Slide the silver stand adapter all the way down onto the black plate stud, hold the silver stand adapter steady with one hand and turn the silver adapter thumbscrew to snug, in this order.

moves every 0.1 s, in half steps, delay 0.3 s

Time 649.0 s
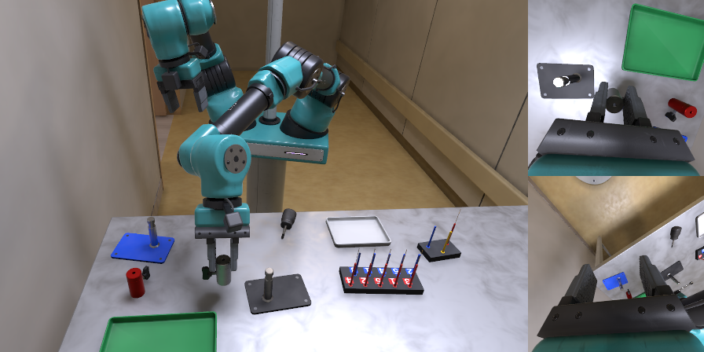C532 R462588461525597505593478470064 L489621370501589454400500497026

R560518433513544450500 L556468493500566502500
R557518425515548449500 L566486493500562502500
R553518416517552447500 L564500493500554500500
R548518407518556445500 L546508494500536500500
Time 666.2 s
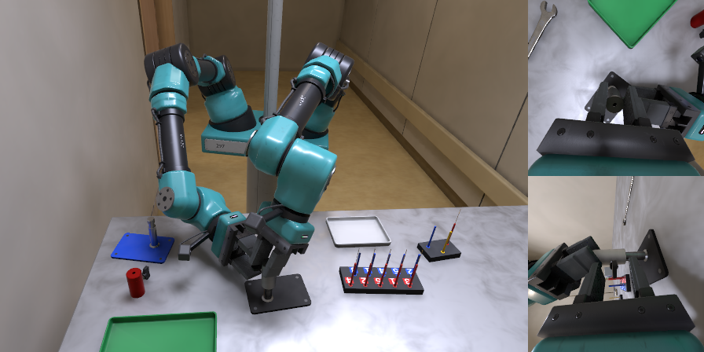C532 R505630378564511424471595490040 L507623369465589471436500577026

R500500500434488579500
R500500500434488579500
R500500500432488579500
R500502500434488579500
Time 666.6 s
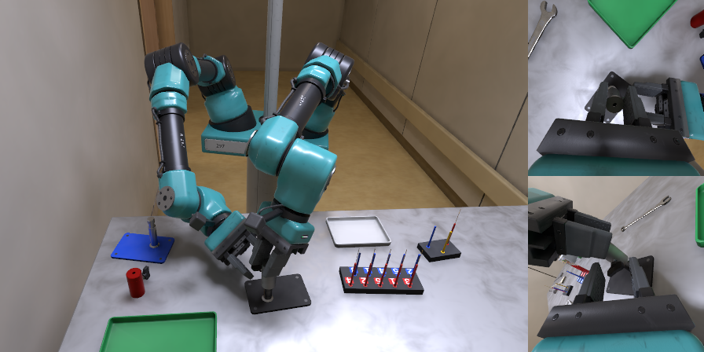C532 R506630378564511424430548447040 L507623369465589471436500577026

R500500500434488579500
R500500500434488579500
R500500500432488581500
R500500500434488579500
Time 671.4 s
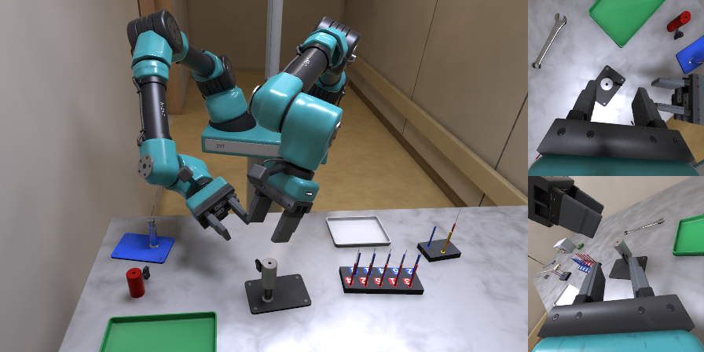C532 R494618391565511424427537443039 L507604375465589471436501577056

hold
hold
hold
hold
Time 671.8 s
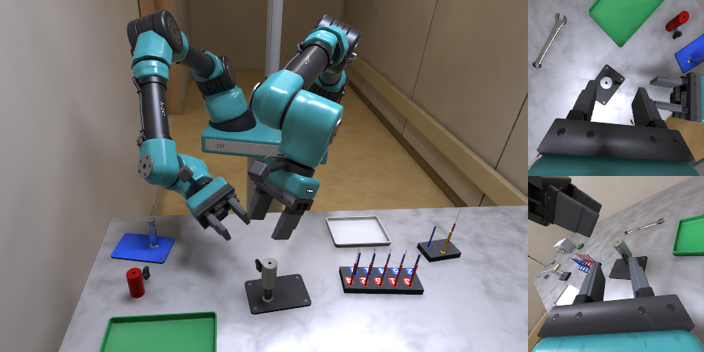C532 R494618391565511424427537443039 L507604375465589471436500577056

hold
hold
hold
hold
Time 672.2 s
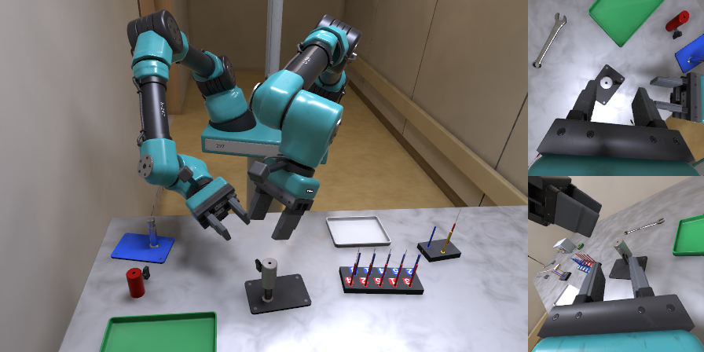C532 R494618391565511424427537443039 L507604375465589471436500577056

done
